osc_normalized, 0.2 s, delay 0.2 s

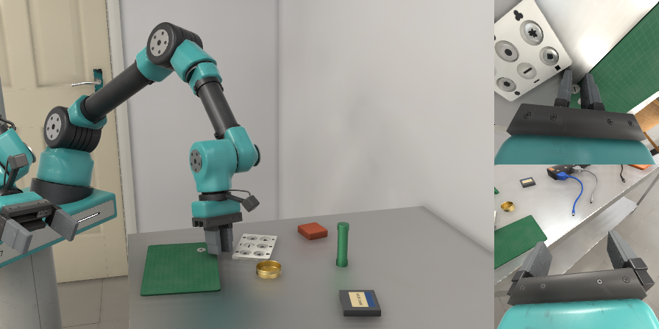R 572 -313 990, 94 3 -35, 10 -98 18, 94. L 702 11 869, 20 -17 -96, -32 -94 10, 18. Camera 1354 -867 1375, -53 80 -28, 84 55 -2

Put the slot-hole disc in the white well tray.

[0.000, 0.001, 0.000, 0.000, 0.000, 0.000, -1.00, 0.064, 0.104, 0.084, 0.044, -0.008, 0.065, 0.65]
